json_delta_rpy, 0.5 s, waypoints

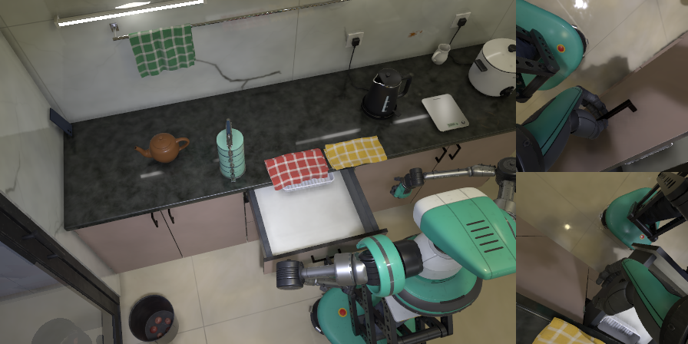R 450 -151 888, 78 0 -62, -62 0 -78, 23, tips 15 28 125, 23 65 125, 6 66 125, -10 40 66, -21 39 60. L 236 238 739, 97 0 -23, 23 0 97, 4, tips 13 -40 123, 22 -58 124, 3 -58 125, -10 -43 56, -22 -42 51. Base. Camera -290 685 2518, 50 -13 -85, -25 -97 -1

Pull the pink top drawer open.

{"right": {"position": {"x": 0.0, "y": -0.6, "z": -0.2}, "thumb": {"thumb_x": -0.1, "thumb_y": -0.2, "thumb_z": -0.8}, "index": {"index_x": 0.1, "index_y": 0.7, "index_z": 0.1}, "middle": {"middle_x": 0.0, "middle_y": 0.2, "middle_z": 0.1}, "little": {"little_x": 0.2, "little_y": 0.0, "little_z": 0.1}}, "left": {"position": {"x": -16.2, "y": -2.8, "z": -0.4}, "rotation": {"roll": -0.2, "pitch": 0.4, "yaw": -0.3}, "grip": 0.00, "thumb": {"thumb_x": 3.4, "thumb_y": -35.4, "thumb_z": -20.0}, "index": {"index_x": -2.1, "index_y": 19.7, "index_z": -9.7}, "middle": {"middle_x": 2.5, "middle_y": 18.8, "middle_z": -10.9}, "ring": {"ring_x": -0.3, "ring_y": 0.6, "ring_z": 0.7}, "little": {"little_x": 0.4, "little_y": 0.0, "little_z": -0.1}}, "base": {"forward": -0.2, "left": 0.0, "turn_left": 0.0}}
